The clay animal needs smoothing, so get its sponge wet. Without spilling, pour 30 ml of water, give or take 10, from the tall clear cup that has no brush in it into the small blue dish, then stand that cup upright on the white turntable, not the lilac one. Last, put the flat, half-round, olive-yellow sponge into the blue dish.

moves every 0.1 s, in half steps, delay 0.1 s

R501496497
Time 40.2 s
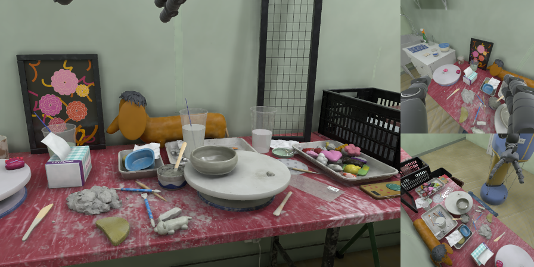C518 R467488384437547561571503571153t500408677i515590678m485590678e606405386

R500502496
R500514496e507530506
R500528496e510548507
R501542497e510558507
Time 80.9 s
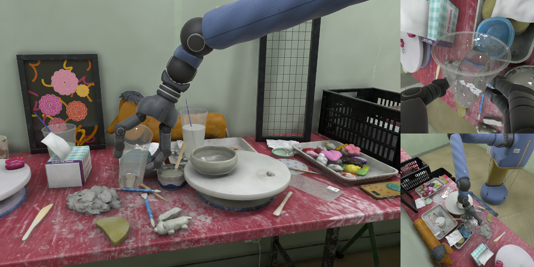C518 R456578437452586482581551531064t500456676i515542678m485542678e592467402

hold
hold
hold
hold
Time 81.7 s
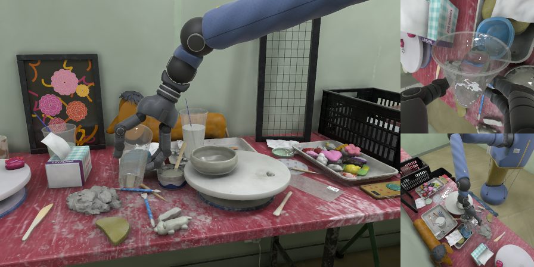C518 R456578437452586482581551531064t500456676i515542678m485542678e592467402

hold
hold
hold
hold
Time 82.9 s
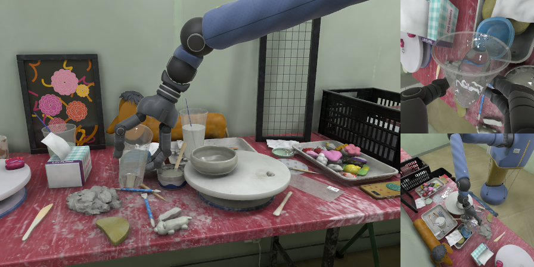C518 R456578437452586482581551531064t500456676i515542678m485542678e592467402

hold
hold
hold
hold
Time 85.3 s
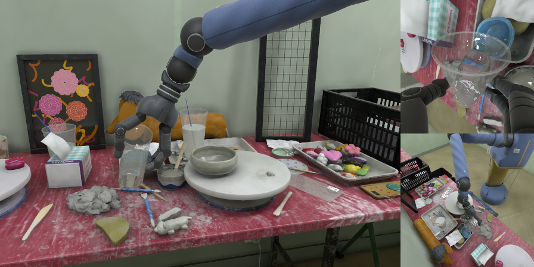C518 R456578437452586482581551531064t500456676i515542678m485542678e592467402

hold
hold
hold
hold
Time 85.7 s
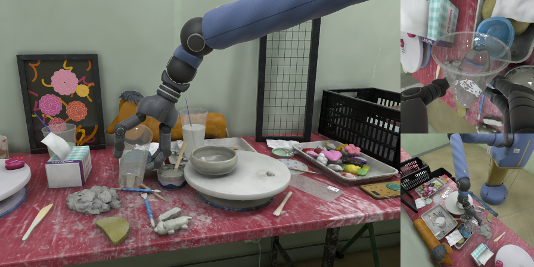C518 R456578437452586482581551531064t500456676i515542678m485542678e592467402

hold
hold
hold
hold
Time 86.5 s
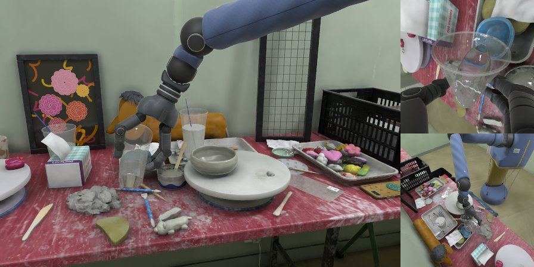C518 R456578437452586482581551531064t500456676i515542678m485542678e592467402

hold
hold
hold
hold
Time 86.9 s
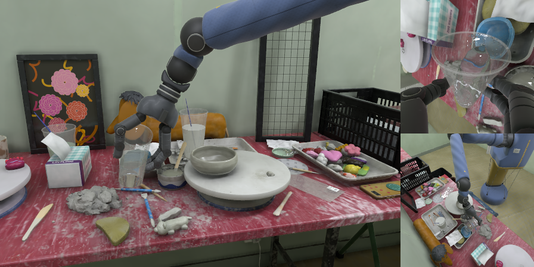C518 R456578437452586482581551531064t500456676i515542678m485542678e592467402

hold
hold
hold
hold
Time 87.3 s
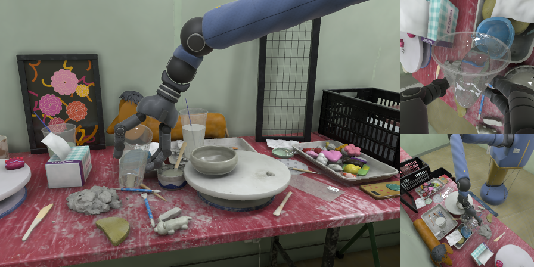C518 R456578437452586482581551531064t500456676i515542678m485542678e592467402

hold
hold
hold
hold
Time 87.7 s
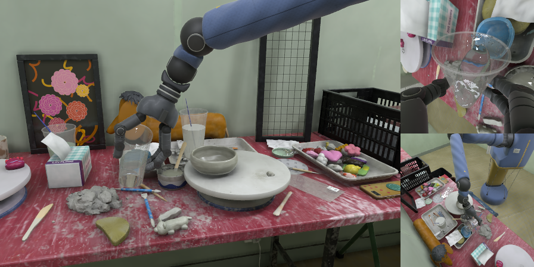C518 R456578437452586482581551531064t500456676i515542678m485542678e592467402

hold
hold
hold
hold
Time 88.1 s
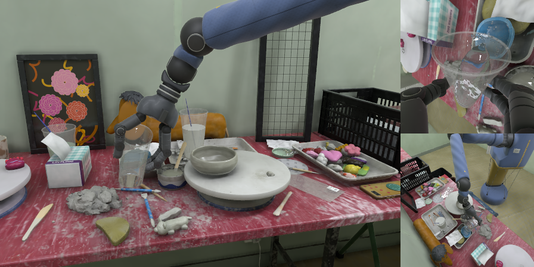C518 R456578437452586482581551531064t500456676i515542678m485542678e592467402

hold
hold
hold
hold
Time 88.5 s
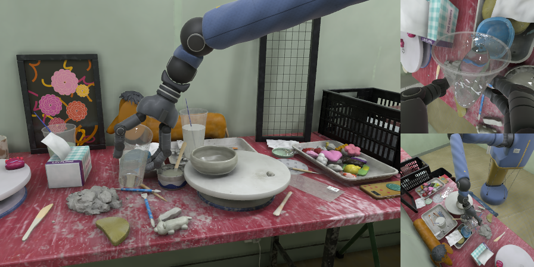C518 R456578437452586482581551531064t500456676i515542678m485542678e592467402

hold
hold
hold
hold
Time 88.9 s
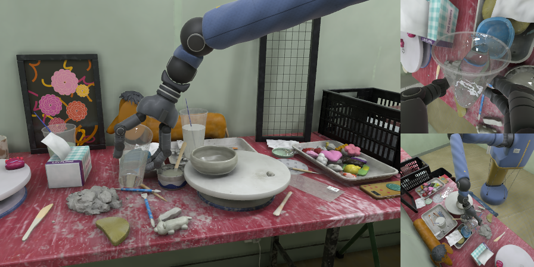C518 R456578437452586482581551531064t500456676i515542678m485542678e592467402

hold
hold
hold
hold
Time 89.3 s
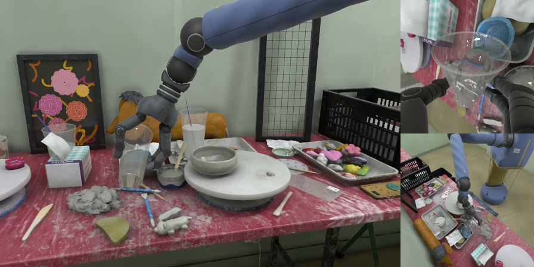C518 R456578437452586482581551531064t500456676i515542678m485542678e592467402

hold
hold
hold
hold
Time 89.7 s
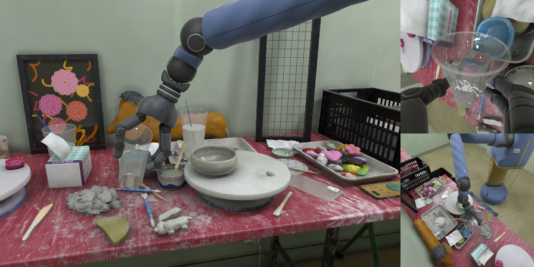C518 R456578437452586482581551531064t500456676i515542678m485542678e592467402

hold
hold
hold
hold
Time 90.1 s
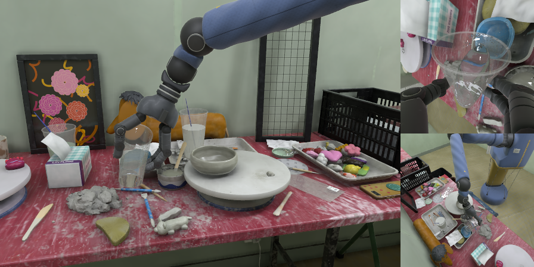C518 R456578437452586482581551531064t500456676i515542678m485542678e592467402

hold
hold
hold
hold
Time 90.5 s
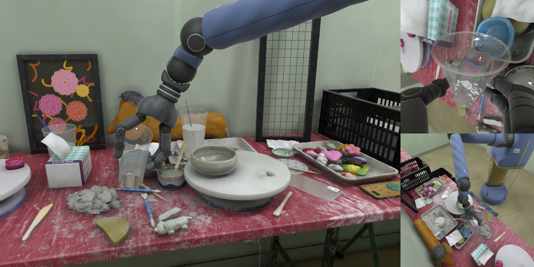C518 R456578437452586482581551531064t500456676i515542678m485542678e592467402

hold
hold
hold
hold
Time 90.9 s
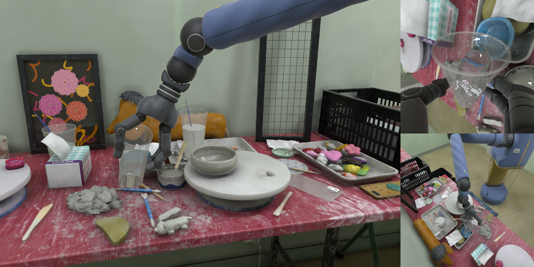C518 R456578437452586482581551531064t500456676i515542678m485542678e592467402

hold
hold
hold
hold
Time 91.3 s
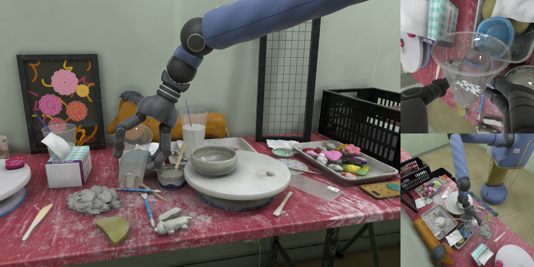C518 R456578437452586482581551531064t500456676i515542678m485542678e592467402

hold
hold
hold
hold
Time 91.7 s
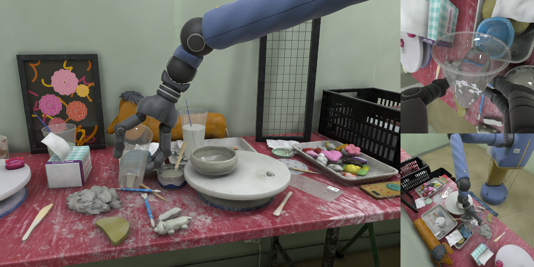C518 R456578437452586482581551531064t500456676i515542678m485542678e592467402

hold
hold
hold
hold
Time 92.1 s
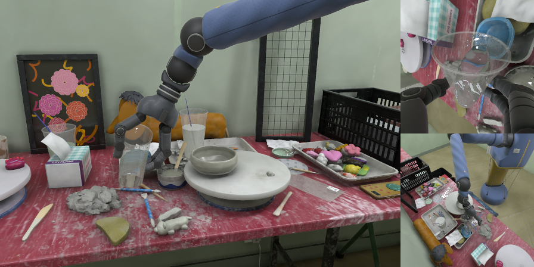C518 R456578437452586482581551531064t500456676i515542678m485542678e592467402

hold
hold
hold
hold
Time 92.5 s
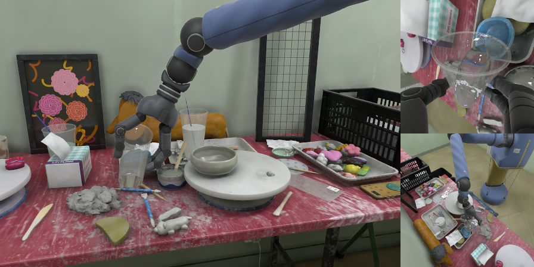C518 R456578437452586482581551531064t500456676i515542678m485542678e592467402

hold
hold
hold
hold
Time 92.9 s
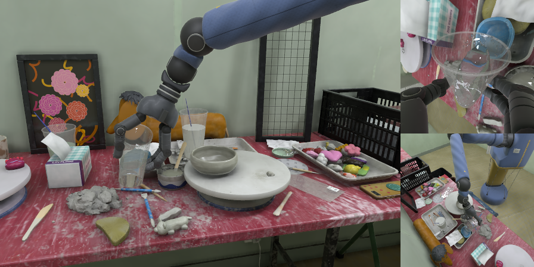C518 R456578437452586482581551531064t500456676i515542678m485542678e592467402

hold
hold
hold
hold
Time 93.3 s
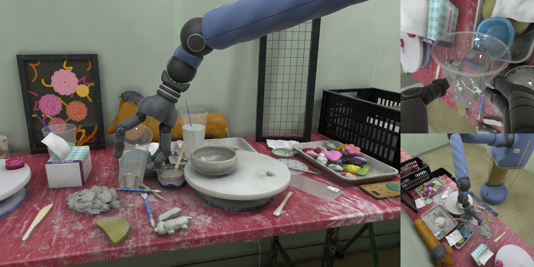C518 R456578437452586482581551531064t500456676i515542678m485542678e592467402

hold
hold
hold
hold
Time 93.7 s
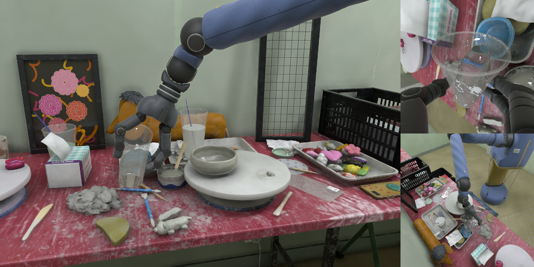C518 R456578437452586482581551531064t500456676i515542678m485542678e592467402

hold
R501496497498500501500
R499496498497500499500
R500496500497500499500
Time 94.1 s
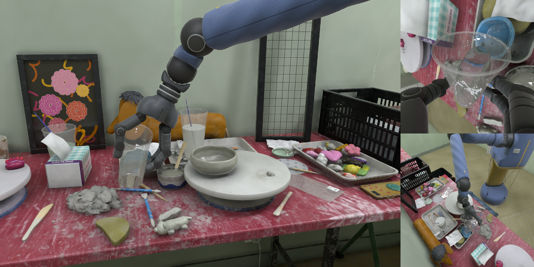C518 R456578437452586482580551530064t500456676i515542678m485542678e592467402

R501494497496498500500
R504496498
R502496499496500500500
R502496499496500500500
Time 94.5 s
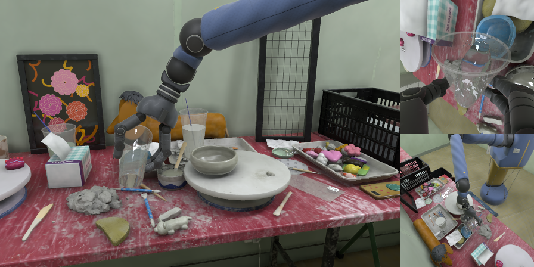C518 R456579437453586479580551530064t500456676i515542678m485542678e591467402

R499496498496500500500
R501496497496500500500
R502496499496500500500
R502496499496498500500
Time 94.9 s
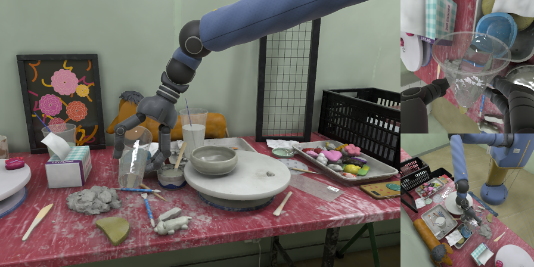C518 R455579437453585476581552528064t500456676i515542678m485542678e590468402

hold
R501496497497500499500
R502496499
hold
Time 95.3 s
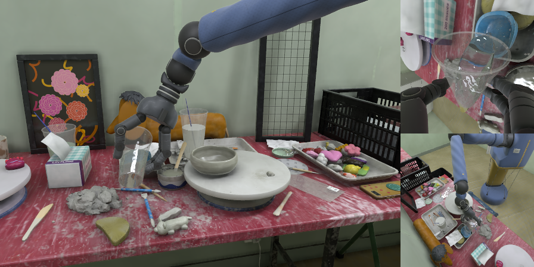C518 R455579437454585474581553527064t500456676i515542678m485542678e589468402

hold
hold
hold
hold
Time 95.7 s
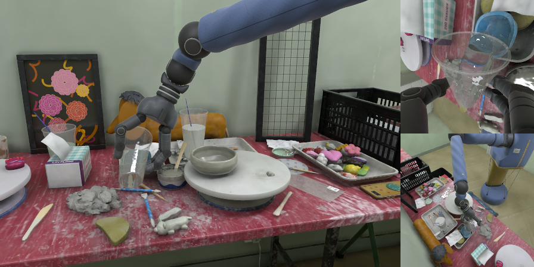C518 R455579437454585473581553527064t500456676i515542678m485542678e588468402

hold
hold
hold
hold
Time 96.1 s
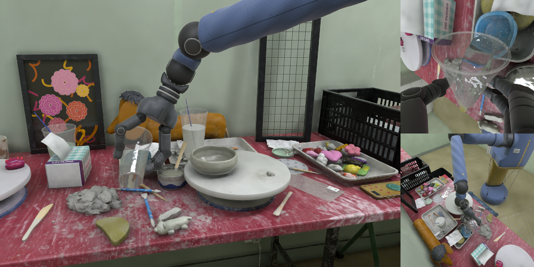C518 R455579437454585473581553527064t500456676i515542678m485542678e588468402

hold
hold
hold
hold
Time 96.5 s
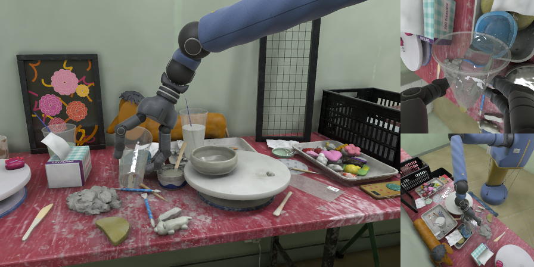C518 R455579437454585473581553527064t500456676i515542678m485542678e588468402

hold
hold
hold
hold
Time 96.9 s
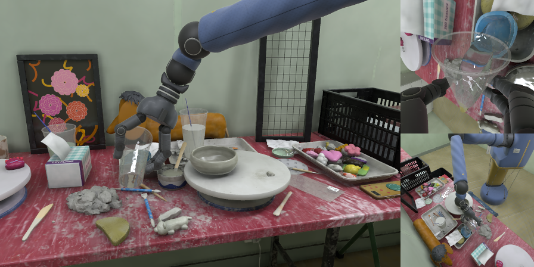C518 R455579437454585473581553527064t500456676i515542678m485542678e588468402

hold
hold
hold
hold
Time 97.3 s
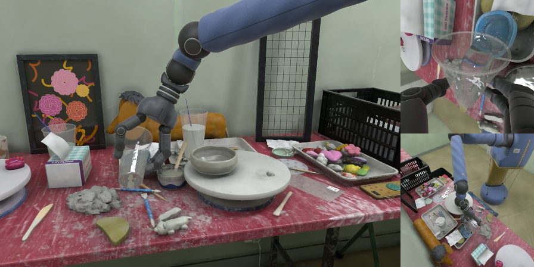C518 R455579437454585473581553527064t500456676i515542678m485542678e588468402

hold
hold
hold
hold
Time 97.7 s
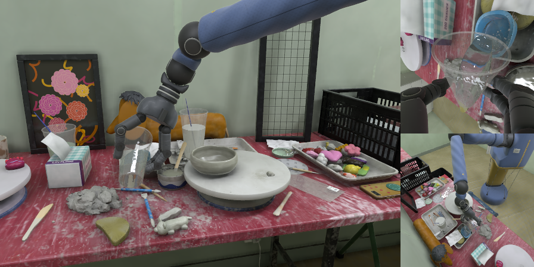C518 R455579437454585473581553527064t500456676i515542678m485542678e588468402

R501494497503500501500
R500492496507500501500
R502488495512500501500
R502484495516500502500
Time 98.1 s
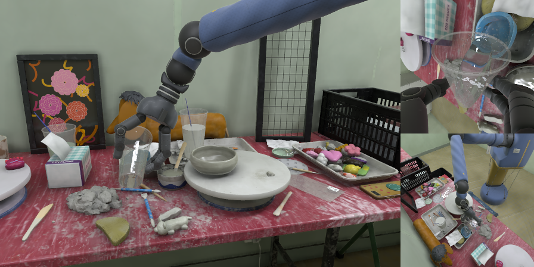C518 R455579437453585476580552529064t500456676i515542678m485542678e589468402

R501482497520500500500
R499478498526502499500
R500474500529502500500
R503468501530502499500
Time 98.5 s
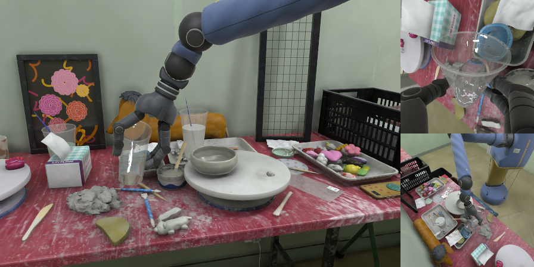C518 R455577437453587488580548535064t500456676i515542678m485542678e593464401

R501466502530504498500
R499464503531506497500e499480494
R500462504531506497500e495480494
R501460506531506497500e495478494
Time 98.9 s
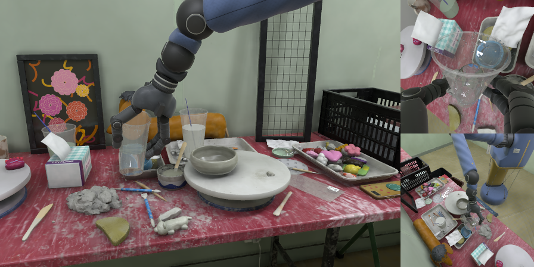C518 R455570439454588512582537543064t500456676i515542678m485542678e596459400

R504462505531506497500
R511464504531506497500
R517466503530506498500
R524468505530508498500
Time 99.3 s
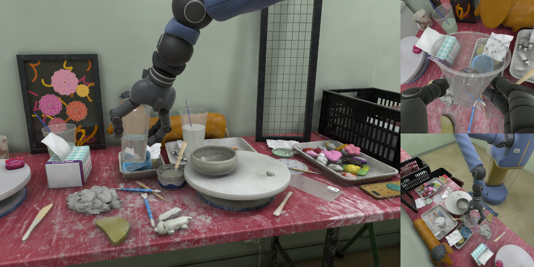C518 R457562442457583534585525547064t500456676i515542678m485542678e596453398

R533470505530508498500
R541472503530508498500
R546472504530508499500
R549476502530510499500
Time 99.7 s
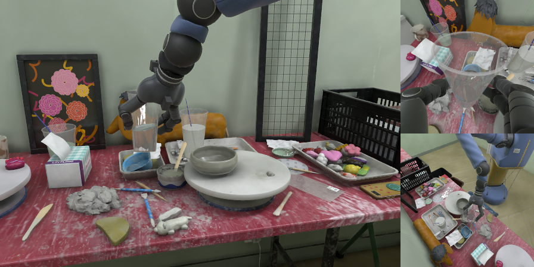C518 R463557443459576551587515547064t500456676i515542678m485542678e599450396

R554476502530510499500e522506499
R563474502530510499500e533512500
R581480505526508499500e558528502
R594482504522508499500e580542503
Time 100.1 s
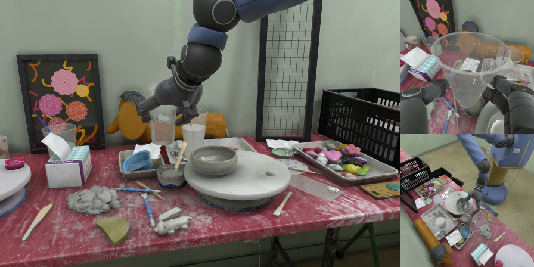C518 R475552445463562569590505544064t500456676i515542678m485542678e606450396

R584490501
R566494501504504498500
R557496500
R548496498502502499500
